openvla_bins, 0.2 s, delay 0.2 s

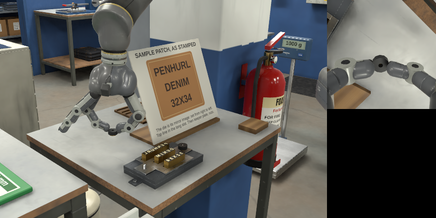R -130 53 908, -7 93 36, -99 -11 8, 16, tips 0 -22 158, 30 116 164, 0 17 160, -30 115 165. Base. Camera 446, 1 -94 -35

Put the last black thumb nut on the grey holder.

149 138 105 129 129 128 2 128 128 128 128 128 128 128 128 128 128 128 128 128 128 128
